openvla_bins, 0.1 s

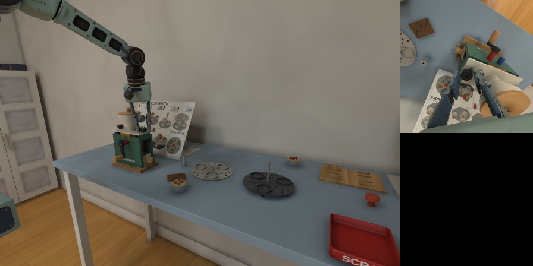R -238 -27 869, -1 87 49, -99 7 -13, 31. Base. Camera 373, -2 -97 -25

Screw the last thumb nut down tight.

129 128 128 126 85 117 74 128 128 128
